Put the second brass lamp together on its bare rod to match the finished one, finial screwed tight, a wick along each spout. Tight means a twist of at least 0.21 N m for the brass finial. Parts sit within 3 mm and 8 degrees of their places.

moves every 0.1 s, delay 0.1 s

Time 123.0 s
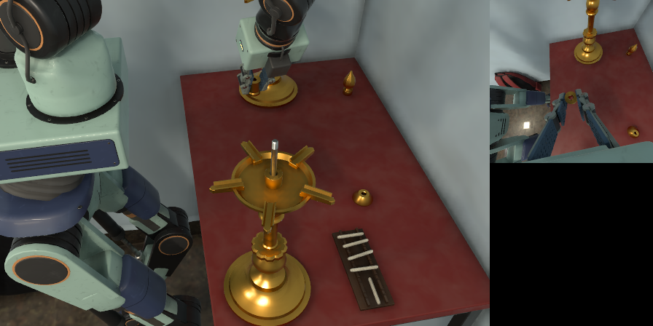C546 R506623424490586550598499521022e463492390

R505466461500518501500
R506465462500518501500
R507464462500518501500
R506465464500518501500
R506467463500519500500
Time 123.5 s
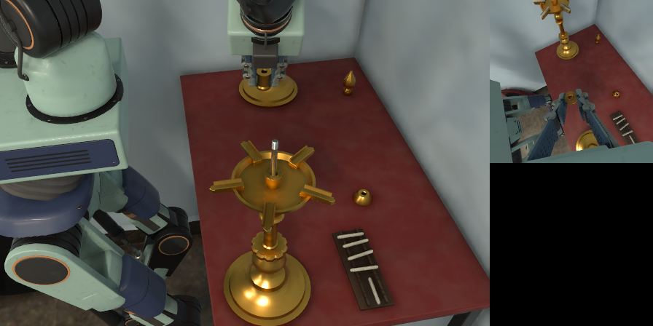C546 R509603403507586550599500486022e444487397

R505469463500518500500
R504472461500518501500
R503476459500518501500
R502481458500518500500
R501484456500519500500
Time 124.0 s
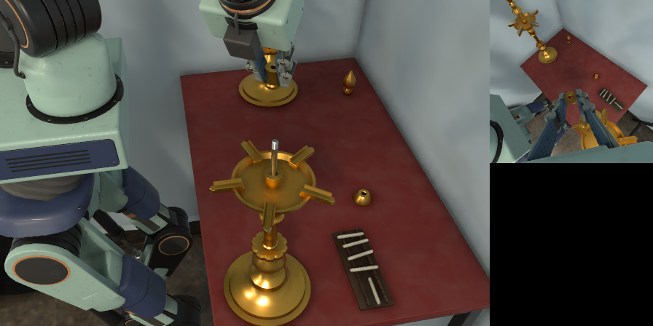C546 R510591384522586546590500456022e436487401

R499487456500519500500
R499491456499518500500
R498494459499518501500
R498496464499517501500
R499498475499512500500
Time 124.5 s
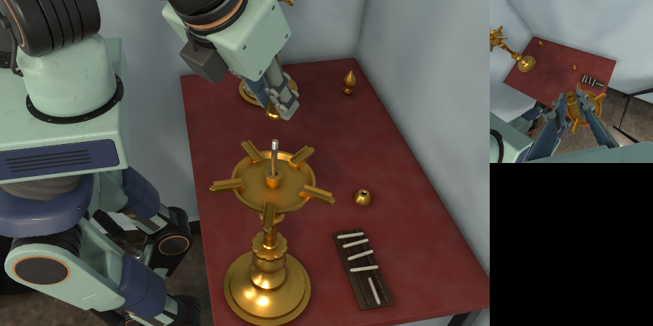C546 R509586360537586534568500427022e436487399

R500499488499507500500
R500499494500504500500
R499500497500502500500
R500500498500501500500
hold
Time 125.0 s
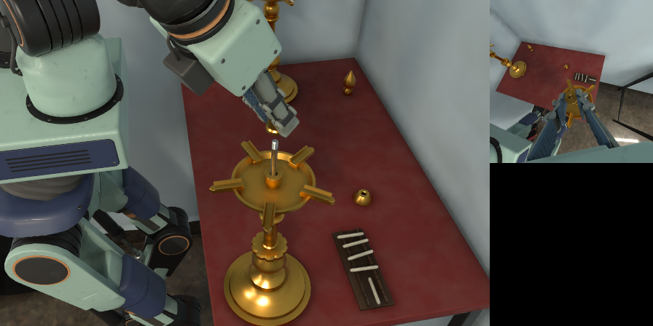C546 R509586357539586532564500423022e436487399

hold
hold
R500508500
R500516500
R500520500
R500521500
